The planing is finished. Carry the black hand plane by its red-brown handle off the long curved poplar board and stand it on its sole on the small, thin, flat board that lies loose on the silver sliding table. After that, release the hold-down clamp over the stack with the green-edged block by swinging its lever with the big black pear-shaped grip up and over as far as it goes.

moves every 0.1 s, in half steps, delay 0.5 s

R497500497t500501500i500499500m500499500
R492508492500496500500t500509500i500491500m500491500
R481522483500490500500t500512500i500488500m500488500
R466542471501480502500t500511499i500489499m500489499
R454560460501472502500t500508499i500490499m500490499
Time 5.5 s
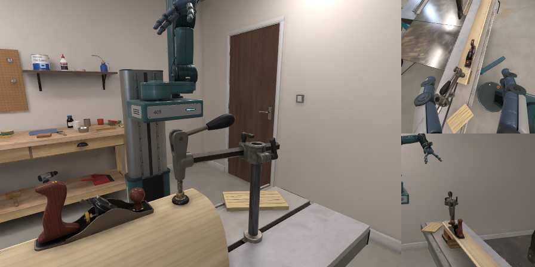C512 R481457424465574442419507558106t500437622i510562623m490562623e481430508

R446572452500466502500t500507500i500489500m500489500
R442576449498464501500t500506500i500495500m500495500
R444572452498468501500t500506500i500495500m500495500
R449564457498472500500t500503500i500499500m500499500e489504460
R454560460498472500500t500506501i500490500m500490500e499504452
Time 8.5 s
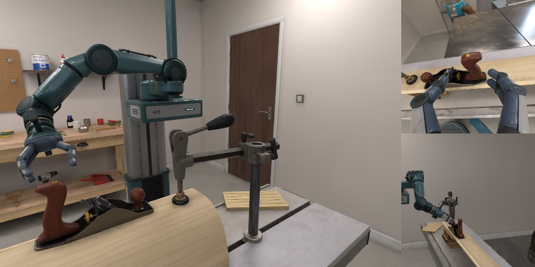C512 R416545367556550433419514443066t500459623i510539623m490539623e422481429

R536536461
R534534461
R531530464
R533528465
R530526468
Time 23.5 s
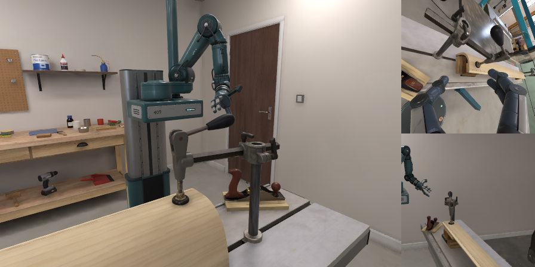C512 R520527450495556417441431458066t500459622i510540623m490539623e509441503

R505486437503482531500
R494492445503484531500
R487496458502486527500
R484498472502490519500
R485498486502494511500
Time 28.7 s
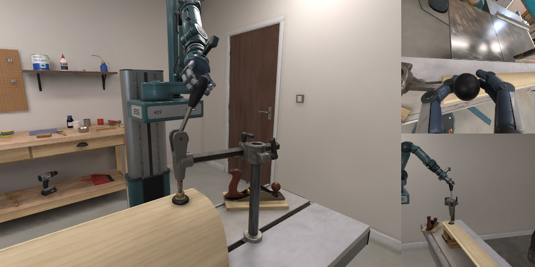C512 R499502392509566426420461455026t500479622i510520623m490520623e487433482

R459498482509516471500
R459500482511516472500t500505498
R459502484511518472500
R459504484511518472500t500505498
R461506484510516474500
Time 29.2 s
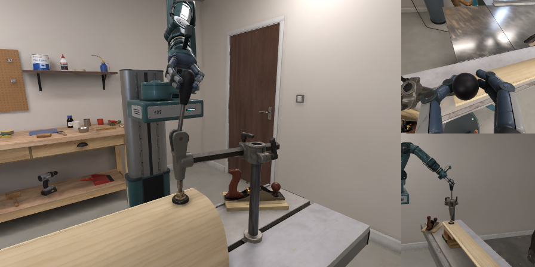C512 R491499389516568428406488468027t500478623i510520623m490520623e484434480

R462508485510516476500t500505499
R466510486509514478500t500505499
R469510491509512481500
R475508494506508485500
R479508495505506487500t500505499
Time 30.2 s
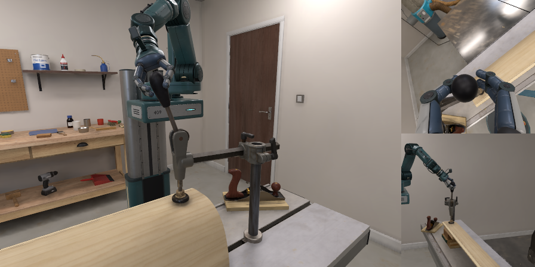C512 R475501381528570434406534496026t500479622i510520623m490520623e477436466

Rt500505499i500501500m500501500
R489502502t500496499i500510500m500510500
R487502503t500494499
R483496510500498502500t500495499
R483482521t500488500i500512500m500512500
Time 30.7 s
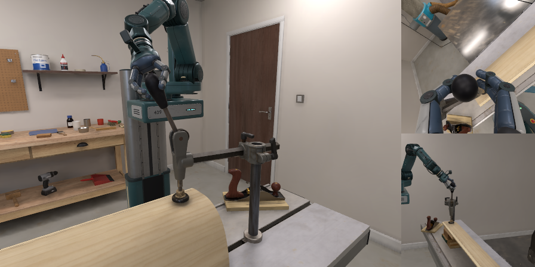C512 R473502380530569435409541501027t500478622i510520623m490520623e475437464

R481464535t500478499i500518500m500518500
R474450547t500471497i500524500m500524500
R467440552t500469497i500527500m500527500
R466438549t500483500m500519499
R470448538t500495501
R478464525
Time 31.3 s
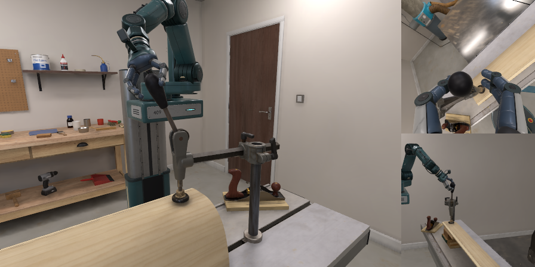C512 R470501382530569435408540500049t500467622i510530623m490530623e475436466

R487480513
hold
hold
hold
hold
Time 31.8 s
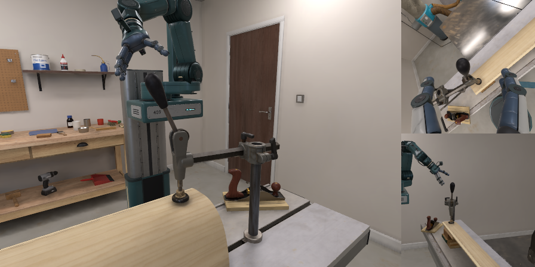C512 R463486395530569435408540500106t500435621i510562623m490562623e478432476

hold
R495500497
hold
hold
hold
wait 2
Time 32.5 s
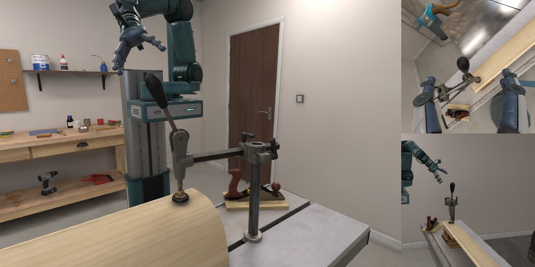C512 R462484397530570435408540500106t500436622i510563623m490562623e479432477

hold
hold
hold
hold
hold
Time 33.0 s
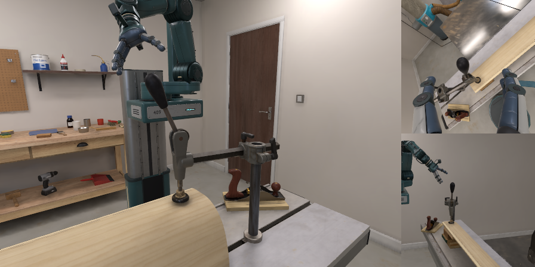C512 R461484396530570435408540500106t500436622i510563623m490562623e479432477

hold
hold
hold
hold
hold
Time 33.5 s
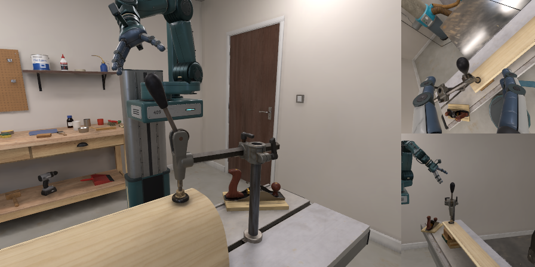C512 R461484396530570435408540500106t500436622i510563623m490562623e479432477

done
